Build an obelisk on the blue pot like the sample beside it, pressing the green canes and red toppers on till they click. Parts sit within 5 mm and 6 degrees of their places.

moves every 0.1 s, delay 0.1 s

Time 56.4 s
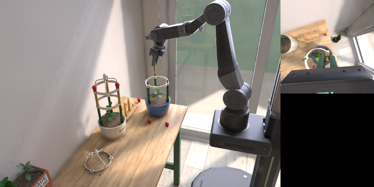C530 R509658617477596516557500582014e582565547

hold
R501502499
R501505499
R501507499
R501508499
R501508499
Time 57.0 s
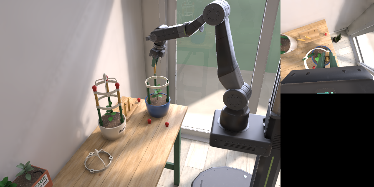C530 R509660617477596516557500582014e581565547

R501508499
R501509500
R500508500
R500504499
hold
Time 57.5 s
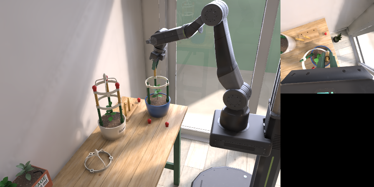C530 R509665617477596516557500582014e579566548

hold
R501500500500500500529
hold
hold
hold
hold
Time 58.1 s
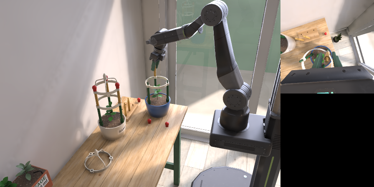C530 R509666617477596516557500582042e579566549

hold
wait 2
R498491501
R493483504
R483483511500501501500
R472490517500502501500
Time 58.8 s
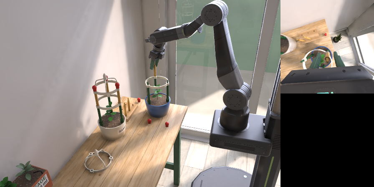C530 R508662618477596516557500582043e579566548

R465500516
R462508509501501501500
R463518497
R466526486501500501500
R469531478502500502500
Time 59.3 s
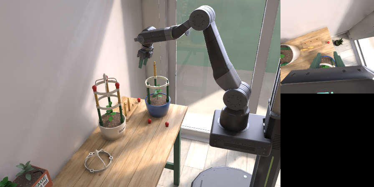C530 R488664623476596517559500581043e566573555

R471533474
R472533472501500502500
R472533472501499502500
R474535473
R476536476501499502500
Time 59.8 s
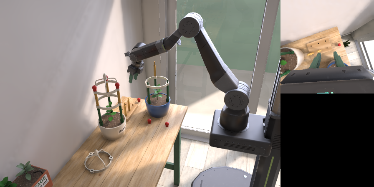C530 R472683609474595519559500581043e552580552

R481533483
R488529489
R495523494
R499516497
R500508499
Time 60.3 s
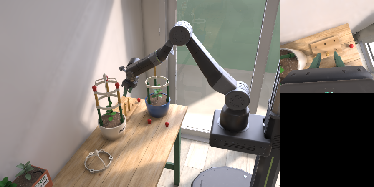C530 R463700601472594520558500581043e541588551

R500502500
hold
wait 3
R502498500
hold
hold
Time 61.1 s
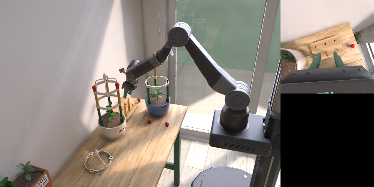C530 R463702601472594520558500581043e540589551

hold
R501512499
R501524499
R500529500
R500528500
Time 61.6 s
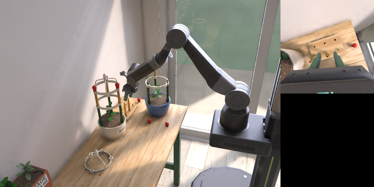C530 R463709601472594520558500581043e538592552

R501523499
R501515499
R501507499
hold
hold
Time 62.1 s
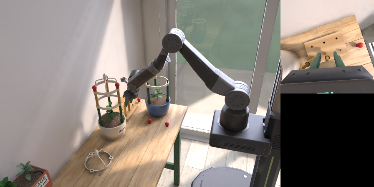C530 R463719601472594520558500581043e533597553

R501499500
R501499500500501500460
R501499500500501500460
R501499500500500500460
R501499500500499500470
hold
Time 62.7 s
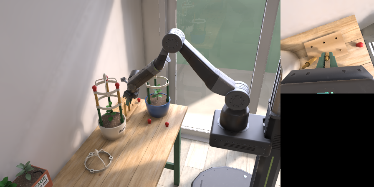C530 R463719601472594520559500581014e533597553

hold
R501498499
R501490499
R501479499
R501466499
R502457497500498500500
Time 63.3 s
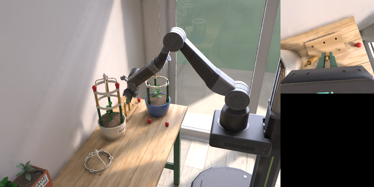C530 R463714601472594520558500581014e535595553

R504451494500495500500
R506449491500494500500
R511449489500494500500
R516450489500494500500
R520452492500493500500
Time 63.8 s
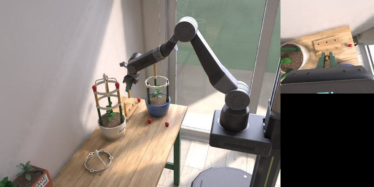C530 R466688597470594518551500586014e549581547

R523453494500494500500
R526454494500495500500
R530457494500495500500
R533463494500496500500
R535470493500497499500
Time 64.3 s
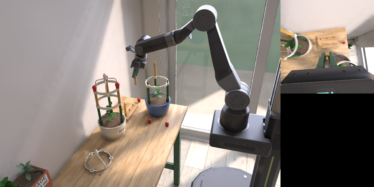C530 R479663593468594514541500591014e570568542

R534484491500497499500
R530497490
R520506492500499500500
R511510495
R504508498
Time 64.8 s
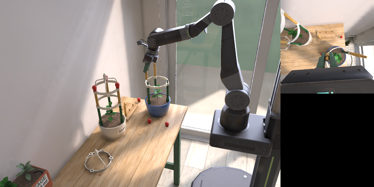C530 R495656589468594513537500593014e585563537

hold
hold
hold
R501502500
R501504501
R501506501
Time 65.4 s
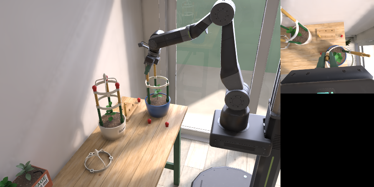C530 R496658589468594513537500593014e585563537

R501508500
R501509499
R501509499
R501509500
R501508500
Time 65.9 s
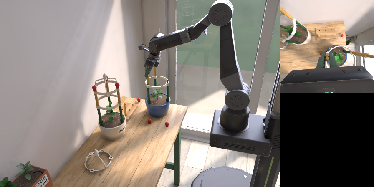C530 R496663589468594513537500593014e583563537

hold
hold
hold
R500500500500500500529
hold
R501500499
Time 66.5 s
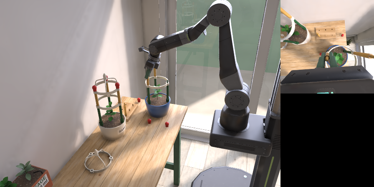C530 R496665589468594513537500593014e582564538

hold
hold
hold
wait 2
R498491501
R493484503
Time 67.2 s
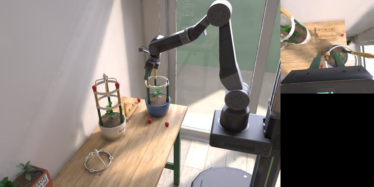C530 R496665589468594513537500593043e582564538

R483487507500501501500
R471496511
R461506512501502501500
R456515509501503501500
R459523501501502502500
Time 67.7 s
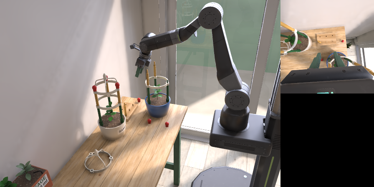C530 R481663594467593514539500592043e573567541

R465530493
R472536487501500503500
R475541485501501503500
R478543488501501503500
R480543492501501502500
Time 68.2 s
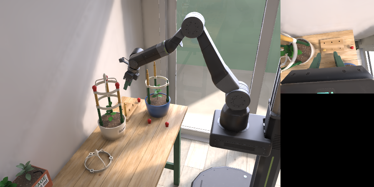C530 R463683589464592516541500591043e554577543

R486539495501501502500
R490533497501501502500
R495524499500501501500
R499516500
R501507500
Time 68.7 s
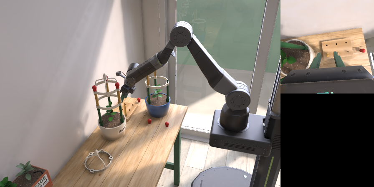C530 R457701587463591517543500590043e541587544

hold
R501499500
hold
R501501500
R501511500
R500523500
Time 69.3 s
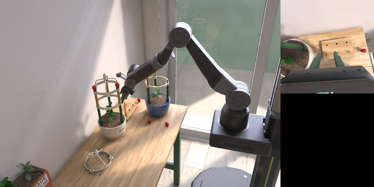C530 R457703587462591517543500590043e540588544

R500529499
R501529499
R501522500
R501515500
R501507500
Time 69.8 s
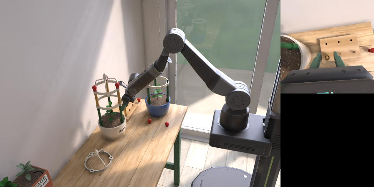C530 R456717587462591517543500590043e533595546

hold
hold
R501499499500501500460
R501499499500501500460
R501499500500500500460
